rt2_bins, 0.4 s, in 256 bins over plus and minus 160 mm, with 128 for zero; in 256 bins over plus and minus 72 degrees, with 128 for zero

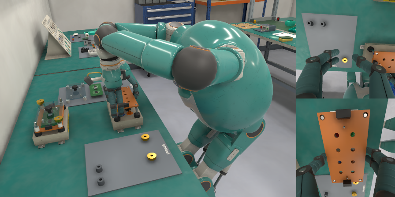R 409 -8 893, 0 -1 -100, -100 -1 0, 91, tips 0 -54 146, 12 54 147, -12 54 147. L 459 195 951, 0 0 -100, 1 -100 0, 31, tips 0 25 146, 12 -23 147, -12 -24 147. Base. Camera 520 891 1347, -21 -86 -46, -96 26 -5

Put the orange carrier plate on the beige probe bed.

0 128 128 104 129 128 128 100 128 125 128 128 130 128 128 130 128 128 128 128 128 128 128 191 128 128 128 128 128 128 128 128 128 128 128 128
